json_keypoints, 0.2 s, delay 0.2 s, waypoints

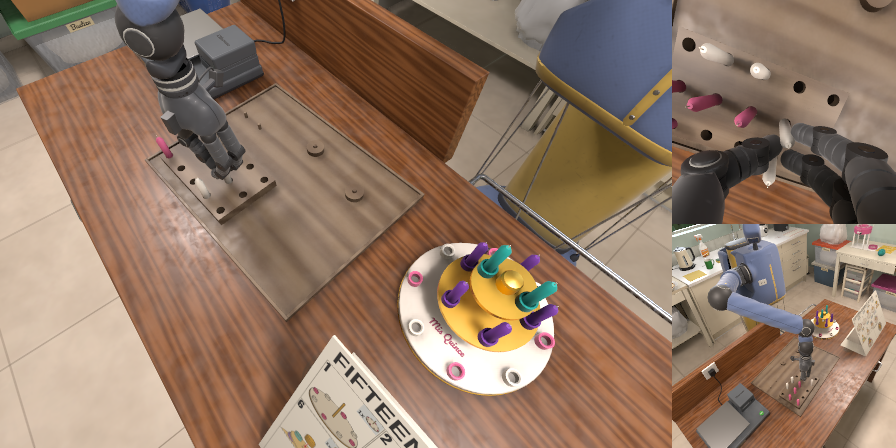R 874 -309 90, 0 0 -100, -49 87 1, 2, tips 0 -13 176, 15 16 179, -15 8 177. Camera 898 178 594, -26 -43 -86, -85 52 0
{"arm": {"points": [874.5, -309.4, 209.9, 879.6, -318.7, 89.8, 868.5, -299.2, 89.9], "thumb": [0.0, -13.0, 176.4], "index": [15.2, 16.4, 179.1], "middle": [-15.2, 7.6, 177.0]}}

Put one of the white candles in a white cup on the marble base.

{"arm": {"points": [865.4, -279.2, 262.4, 869.7, -287.5, 142.3, 859.8, -270.1, 142.4], "thumb": [0.0, -8.2, 174.5], "index": [15.2, 8.6, 176.3], "middle": [-15.2, 7.6, 177.5]}}
